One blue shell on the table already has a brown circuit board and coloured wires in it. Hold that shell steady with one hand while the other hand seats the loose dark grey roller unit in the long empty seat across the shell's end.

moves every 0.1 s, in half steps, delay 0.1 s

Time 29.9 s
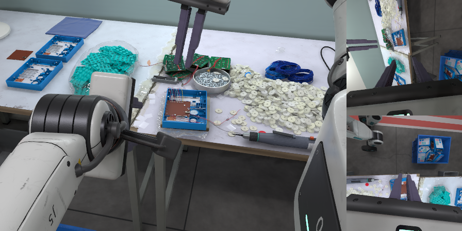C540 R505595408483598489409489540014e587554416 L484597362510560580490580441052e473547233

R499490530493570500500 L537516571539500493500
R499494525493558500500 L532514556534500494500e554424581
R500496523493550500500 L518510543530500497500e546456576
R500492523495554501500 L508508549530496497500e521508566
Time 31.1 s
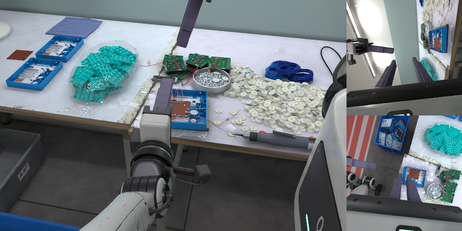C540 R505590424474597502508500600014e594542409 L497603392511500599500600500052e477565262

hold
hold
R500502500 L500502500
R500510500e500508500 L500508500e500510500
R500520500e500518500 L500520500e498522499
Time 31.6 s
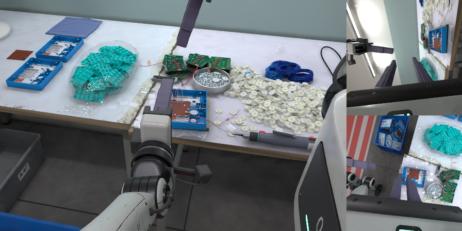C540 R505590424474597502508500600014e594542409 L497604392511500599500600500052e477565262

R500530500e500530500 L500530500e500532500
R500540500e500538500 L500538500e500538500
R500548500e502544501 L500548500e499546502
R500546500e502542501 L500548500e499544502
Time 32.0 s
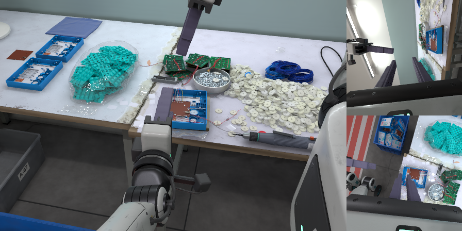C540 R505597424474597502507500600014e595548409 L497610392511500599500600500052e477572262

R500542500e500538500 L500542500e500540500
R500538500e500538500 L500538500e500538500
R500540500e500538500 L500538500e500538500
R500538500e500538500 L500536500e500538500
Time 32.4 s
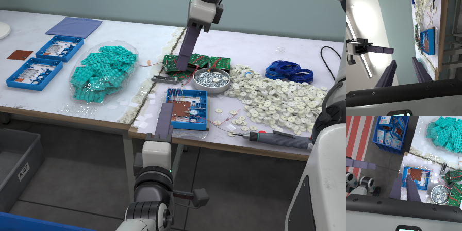C540 R505607424474596502507500600014e595557409 L497620392511500599500600500052e477581262

R500538500e500538500 L500538500e500538500
R500536500e500538500 L500538500e500538500
R500536500e500538500 L500538500e500536500
R500538500e500538500 L500538500e500538500
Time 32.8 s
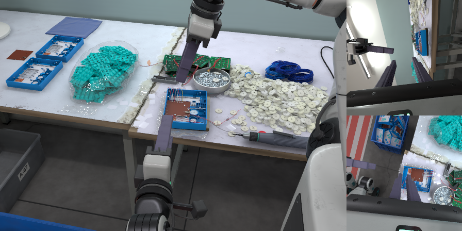C540 R505616424474596502507500600014e595565409 L497629392511500599500600500052e477590262

R500538500e500538500 L500538500e500538500
R500538500e500538500 L500538500e500538500
R500536500e500536500 L500534500e500536500
R500536500e500536500 L500534500e500536500
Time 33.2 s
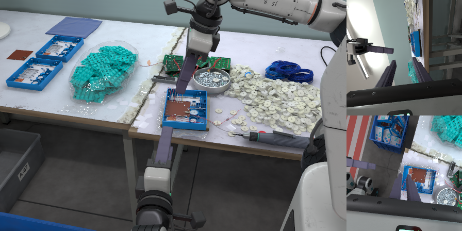C540 R505624424474596502507500600014e595574409 L497637392511500599500600500052e477598262

R500536500e500536500 L500536500e500536500
R500536500e500536500 L500538500e500536500
R500536500e500536500 L500536500e500536500
R500534500e500536500 L500534500e500534500
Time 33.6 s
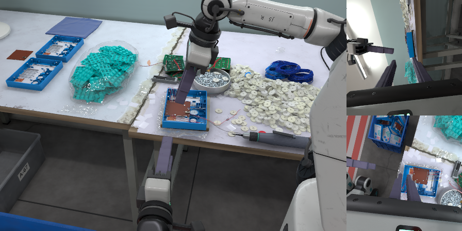C540 R505632424474596502507500600014e595582409 L497645392511500599500600500052e477606262

R500534500e500536500 L500534500e500534500
R500528500e498534499 L500530500e501530498
R500520500e497526498 L500520500e501522498
Re498512499 Le501510498
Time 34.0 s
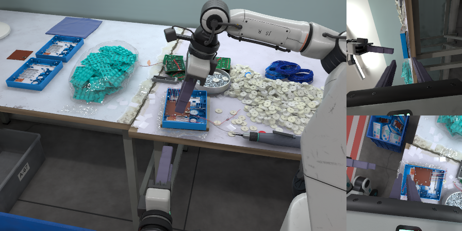C540 R505639424474596502507500600014e595590409 L497652392511500599500600500052e477614262

hold
hold
hold
hold
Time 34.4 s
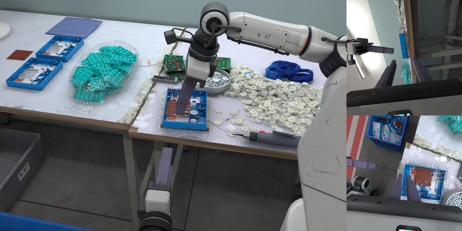C540 R505640424474597502507500600014e594591409 L497653392511500599500600500052e477615262

R501510498
R501522498
R503534499500502500500
R504540498
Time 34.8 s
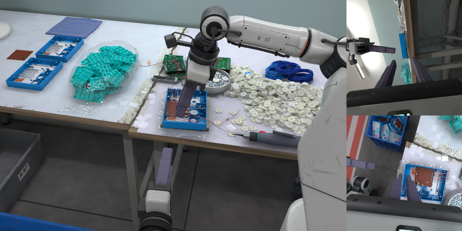C540 R505643424474596502508500600014e595592409 L497653392511500599500600500052e477615262

R501538498
R500532500
R500522500
R501512498
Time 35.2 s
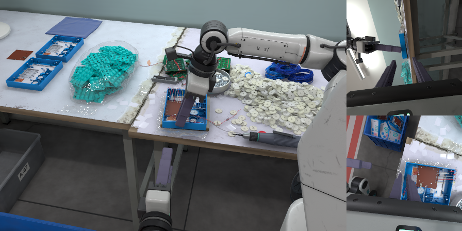C540 R505651423474597502508500600014e596594409 L497653392511500599500600500052e477615262

R500506500
hold
hold
R502500501500500500486
hold
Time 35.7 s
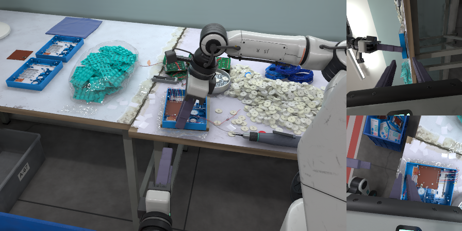C540 R505652423474597502508500600014e597595410 L497653392511500599500600500052e477615262

hold
hold
hold
hold
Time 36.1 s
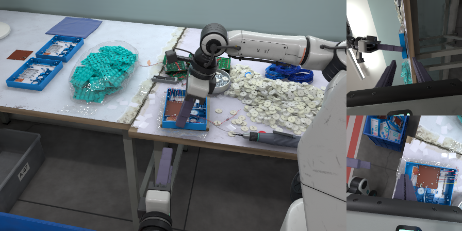C540 R505652424474597502508500600001e597595409 L497653392511500599500600500052e477615262

Le493518491
Le486540480
Le483560474
Le488564474
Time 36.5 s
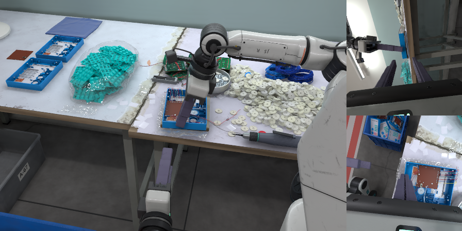C540 R505652424474597502508500600001e597595409 L497653392511500599500600500052e476619260

Le493568477
Le496564479
R499500497 L500502500e500556484
R500500496501498498500 L501500503e503532495
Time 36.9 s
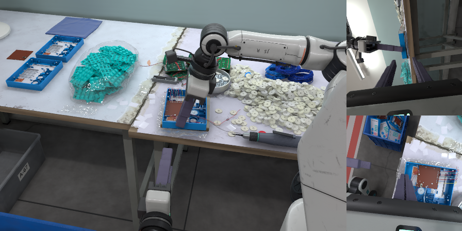C540 R505652423474597502508500600001e597595410 L497654392511500599500600500052e474633255

R501500491500496500500 L500500507e504512505
R503500483500492500500 L502500513e506506510
R504500477500488500500 L504498516e507504516
R506500471500484500500 L504500521e509504520
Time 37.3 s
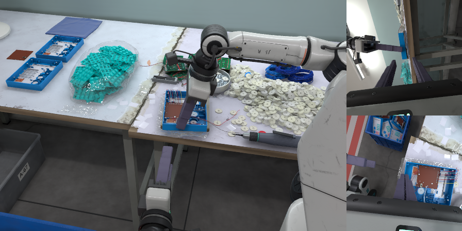C540 R506652421474597501504500600001e597595409 L498653394511500599500600500052e475638255

R507500469500482500500 L502500524e511506521
R508500467501482498500 L502498524e511506521
R508500467501482498500 L503500523e511508521
R506500466500482500500 L503502523e512510519
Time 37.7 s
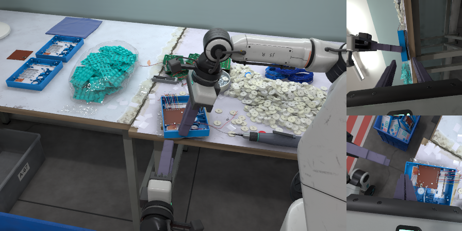C540 R507652415474597499492499600001e599595409 L498653399511500599500600500052e477639259

R507500469498482499500 L500500523e514510520
R507500472498484499500 L501500522e513510517
R505500475500486500500 L503502518e511508516
R504500481500490500500 L502500513e508508510
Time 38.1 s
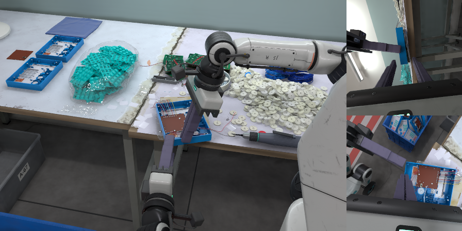C540 R509652407475597495478500597001e600596409 L499653405511500599500600500052e480642264

R502500489 L500500507e504502505
R500500496500498500500 L501500503e502500504
Le501500503
hold
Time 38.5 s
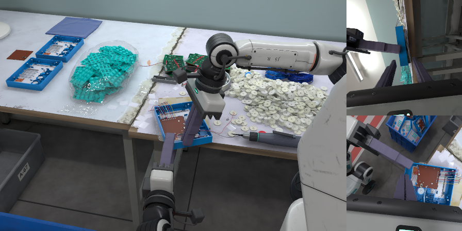C540 R509652405475597494474500597001e600596409 L499653406511500599500600500052e481643265

hold
hold
L500500500
hold
L500500500500500500466
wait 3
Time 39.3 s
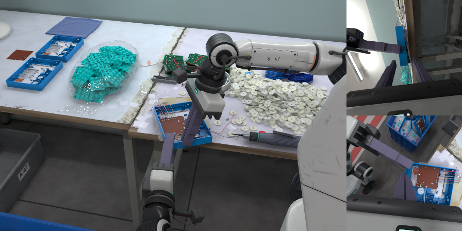C540 R509652405475597494474500597001e600596409 L499653406511500599500600500052e481643265

hold
hold
hold
L500502500500500500493
L500502500500500500504
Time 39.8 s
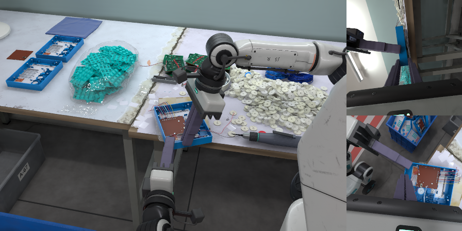C540 R509652405475597494474500597001e600596409 L499653406511500599500600500024e481643265

hold
R500498500
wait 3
R500498500500500500513
hold
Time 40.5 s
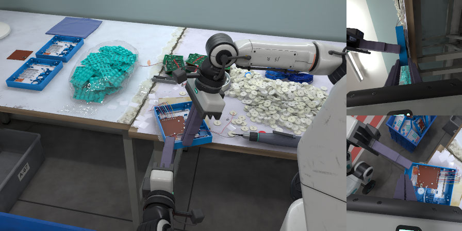C540 R509652405475597494474500597001e600596409 L499653406511500599500600500024e481643265

hold
hold
hold
hold
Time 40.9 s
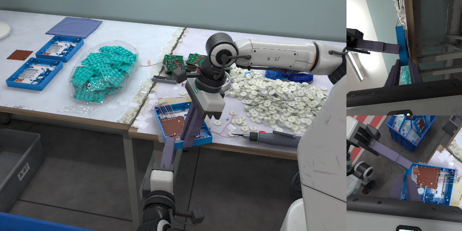C540 R509652405475597494474500597014e600596409 L499653406511500599500600500024e481644265

R500498500
R501488503
R500472512499502502500
R495452532499504502500
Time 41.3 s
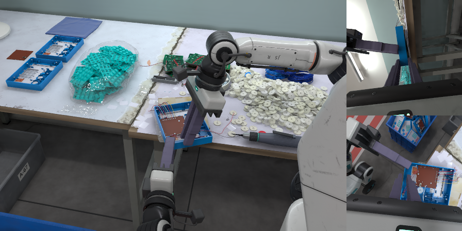C540 R509651405475597494474500597014e600596409 L499653406511499599500600501024e481644265

R491446555500508504500
R486464578499514506500
R485480596499516509515
R483494606501518510500
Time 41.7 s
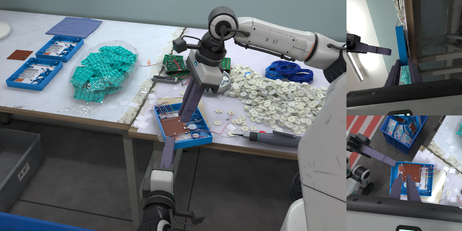C540 R507641420471595495482500598014e598596409 L499653406511500599500600501024e481644265

R483500611501518510500
R482502613501518510500
R482502613501520510500
R482500613502520508500
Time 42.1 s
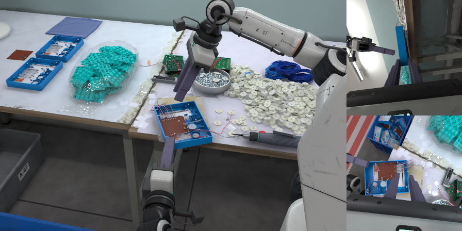C540 R504640441464593498494500600030e594599413 L499653406511500599500600500024e481643265

R481504610502518508500
R483508606503518511500
R485512603503518511500
R485512596502516508500
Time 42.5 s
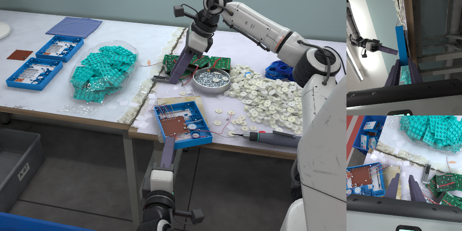C540 R500641467457590504509500600029e584602416 L499653406511500599500600500024e481643265

R485514589502516508500e437474500
R486510578503514507500e435480496
R489506561504510505500e440496499
R492504537502506504500e461504500
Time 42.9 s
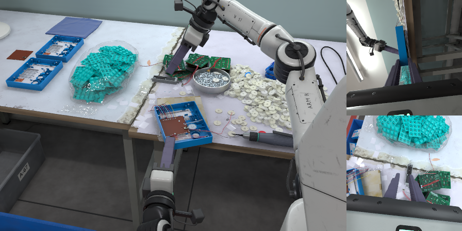C540 R498644483453588508519501598029e570598416 L499653406511500599500600500024e481644265

R494502518
R497500505
hold
hold
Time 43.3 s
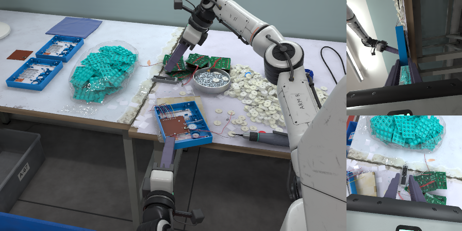C540 R497644488452587510521501598029e564599416 L499653406511500599500600500024e481644265

hold
hold
hold
hold
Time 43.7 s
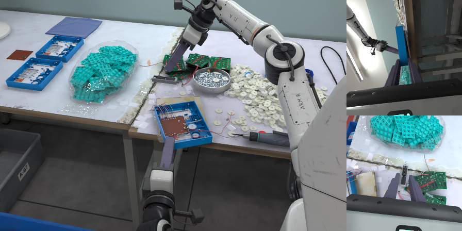C540 R497644488452587510521500598029e564599417 L499653406511500599500600500024e481643265

hold
hold
hold
hold
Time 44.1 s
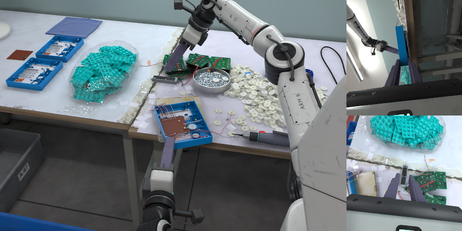C540 R497644488452587510521500598029e564599417 L499653406511500599500600500024e481644265

hold
hold
hold
hold
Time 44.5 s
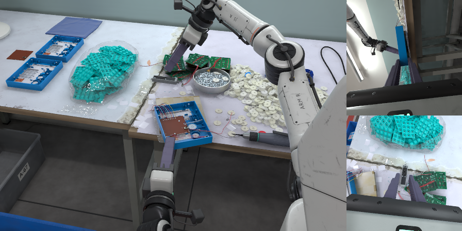C540 R497644488452587510521500598029e564599417 L499653406511500599500600500024e481644265

hold
hold
hold
hold
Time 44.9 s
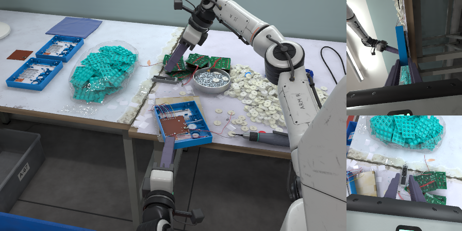C540 R497644488452587510521500598029e564599417 L499653406511500599500600500024e481643265

hold
hold
hold
hold
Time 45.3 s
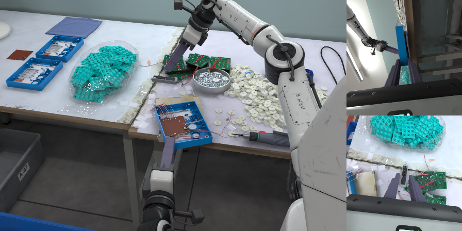C540 R497644488452587510521500598029e564599417 L499653406511500599500600500024e481644265

hold
hold
hold
hold
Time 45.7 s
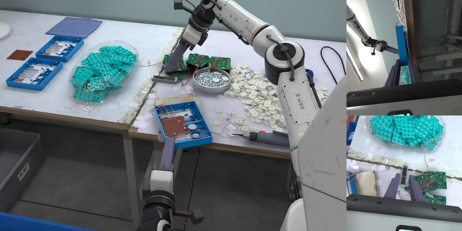C540 R497644488452587510521500598029e564599417 L499653406511500599500600500024e481644265

hold
hold
hold
hold
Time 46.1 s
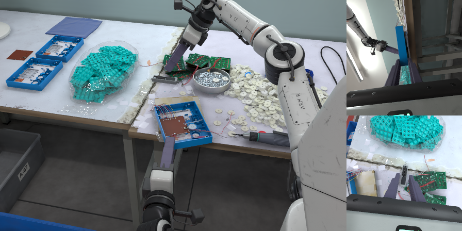C540 R497644488452587510521500598029e564599417 L499653406511500599500600500024e481643265

hold
hold
hold
hold
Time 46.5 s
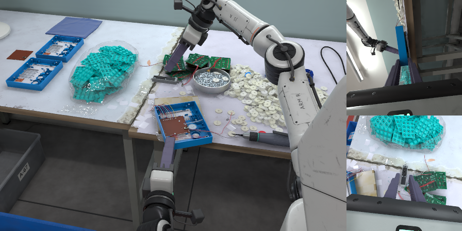C540 R497644488452587510521500598029e564599417 L499653406511500599500600500024e481644265

hold
hold
hold
hold
